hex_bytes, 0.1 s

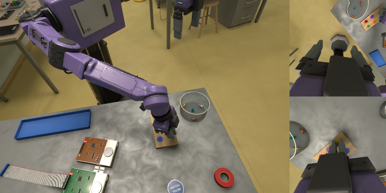R 45 599 300, 25 96 -12, -42 0 -91, 11. L 125 325 589, 0 100 0, -72 0 -69, 94. Camera 643, -8 76 64, 99 10 0

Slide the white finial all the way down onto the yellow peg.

7FB80181A800800800FFF800800800800800800000
